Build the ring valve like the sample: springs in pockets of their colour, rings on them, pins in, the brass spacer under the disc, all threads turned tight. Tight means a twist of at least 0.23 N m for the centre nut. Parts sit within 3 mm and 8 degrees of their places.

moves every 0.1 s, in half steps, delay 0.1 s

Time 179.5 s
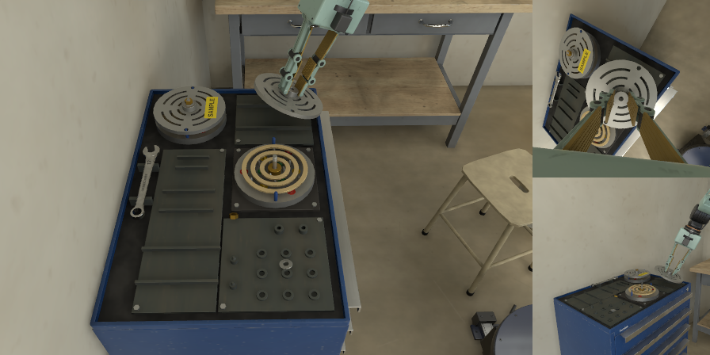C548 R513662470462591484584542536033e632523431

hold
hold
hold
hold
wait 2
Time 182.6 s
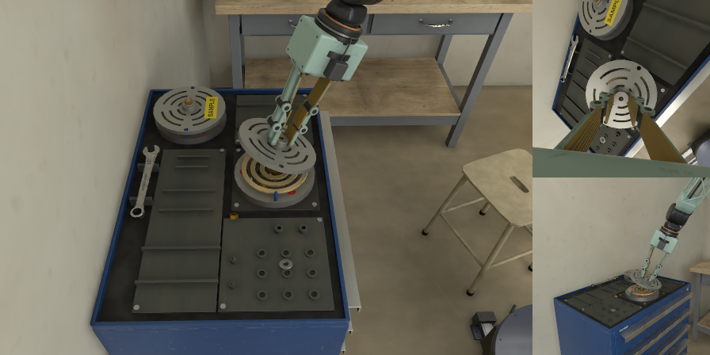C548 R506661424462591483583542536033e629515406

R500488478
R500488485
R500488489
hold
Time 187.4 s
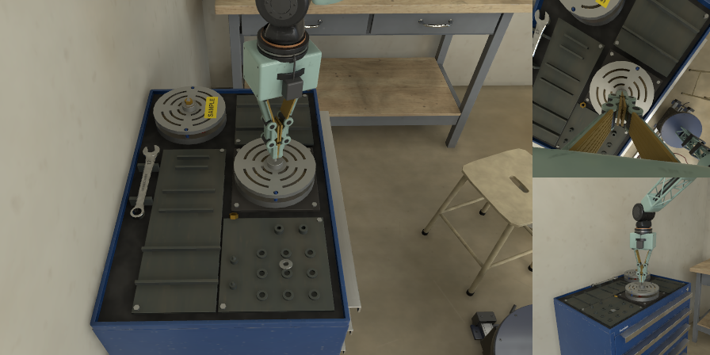C548 R501665417497600499592503540000e610532395

hold
R500500500
hold
hold
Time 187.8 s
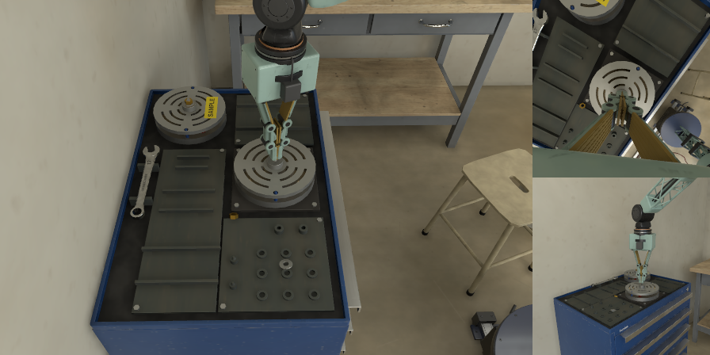C548 R501665417497600499592503540000e609533395

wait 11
R500502500
hold
hold
R501480491499500498500
R503462475497502497531
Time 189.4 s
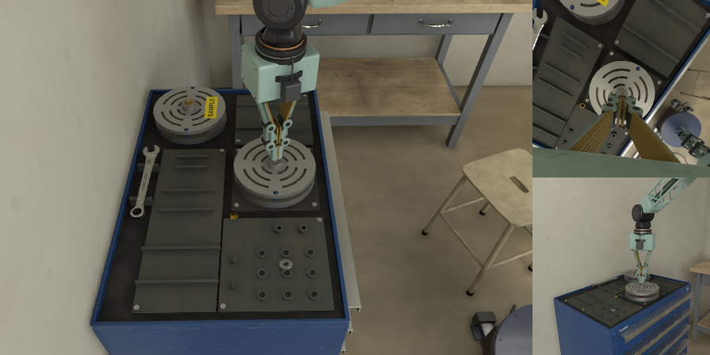C548 R501665417498600499592502540000e609533395

R505464439492506497500
R507484408485510495500
R508500388482510492500
R510500388481510491500
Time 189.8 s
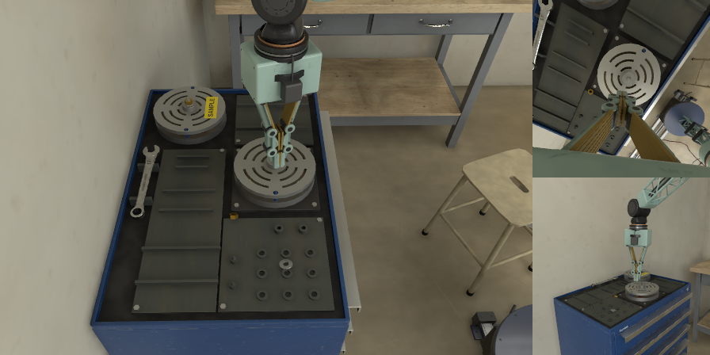C548 R502660403500600493594503535000e610530391

R510500388481510491500
R510502388480510493500
R512504389480512493500
R511508391479512491500
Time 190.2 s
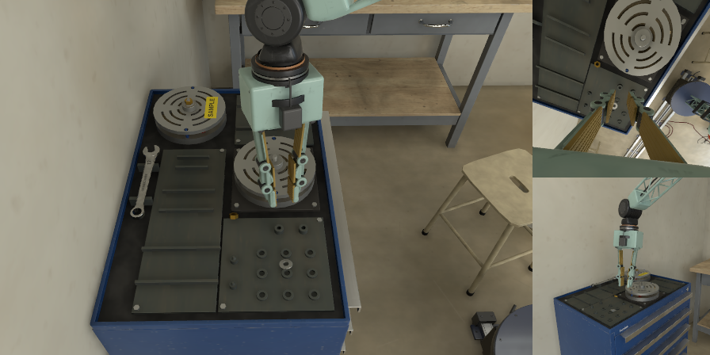C548 R505660380504598481596501528031e609530383

R508524404479510491500
R506542420482508494500
R504558446488506496500
R502564469
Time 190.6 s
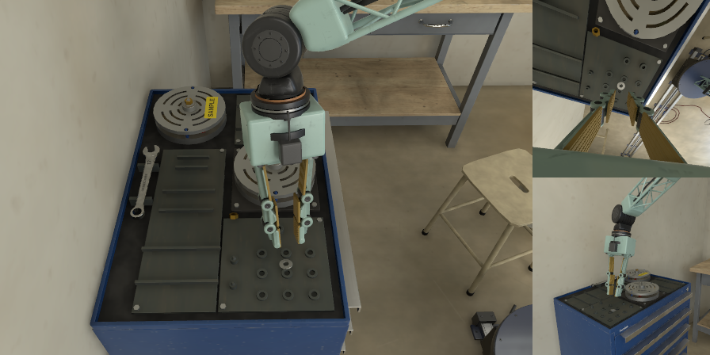C548 R506665361507595471598499521031e607532378

R501564487
R502556495
R500534500
R500512500
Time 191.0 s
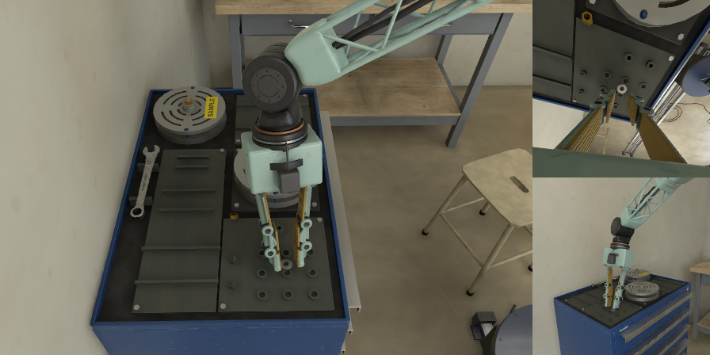C548 R507678359508595469598499520031e603538377

R500500500
hold
hold
hold
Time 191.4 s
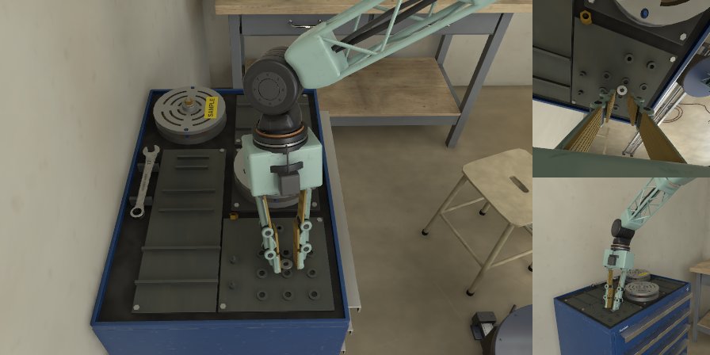C548 R507678359507595468598499520031e602538377

hold
R500510500496500500500
R500518500494500500500
R498520501
R500510500
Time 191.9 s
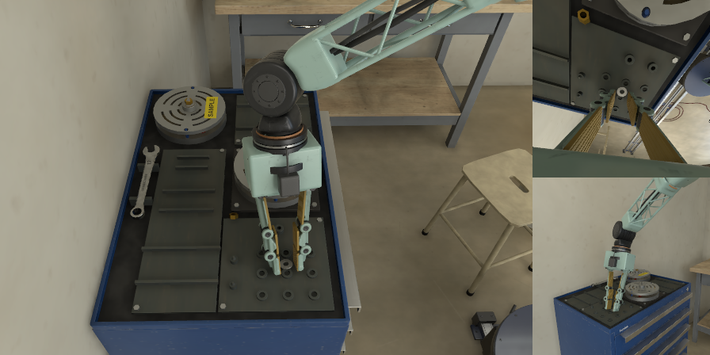C548 R506681359507594466598500520031e601540378

R500504500
R500504500498500501490
hold
R500504500500500500500
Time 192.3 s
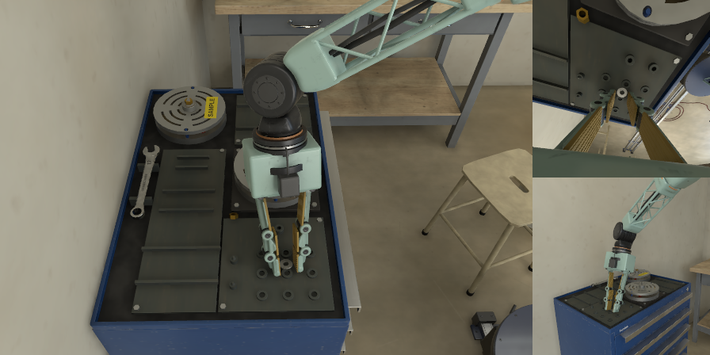C548 R507681359507593465598500520029e601540379

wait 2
R500502500500500500497
R500502500500500500497
R500502500500500500497
R499502498500500500497
hold
R500494500
R500482500
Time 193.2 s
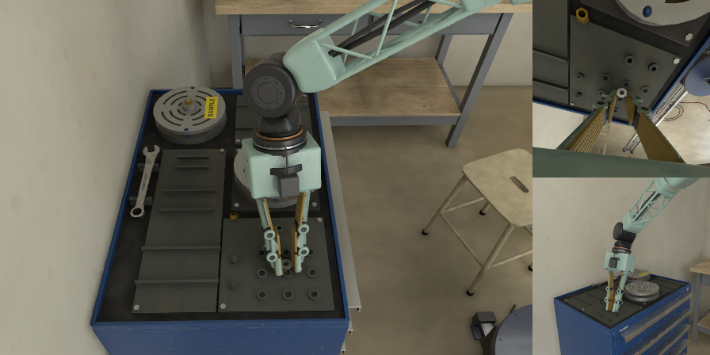C548 R507681359507594466598500520024e601541379

R500458500
R500438504
R499424518
R498422538502500499500
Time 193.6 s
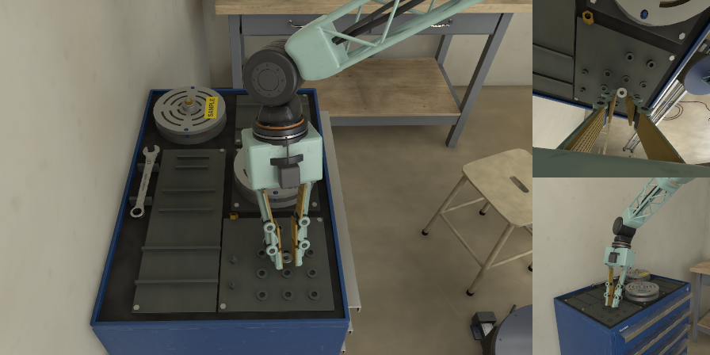C548 R506674359507594466598500520024e603537379

R495440567506500500500
R491462594512500502500
R489484610514500503500
R490494617514500503500
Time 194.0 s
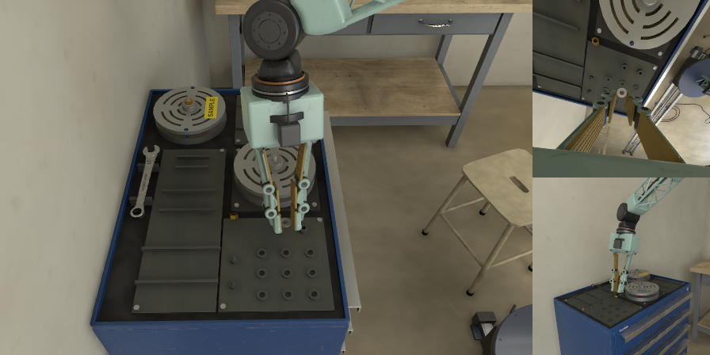C548 R505661372506595470598500520024e608532383

R490502617516500502500
R490504617516500502500
R491502614516500502500
R492504612516500502500
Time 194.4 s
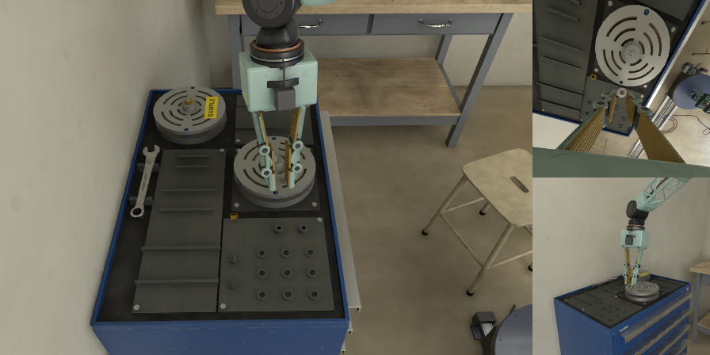C548 R503660396504598479598500520024e608534392

R492514586514500503500
R495524556
R497522525507500501500
hold
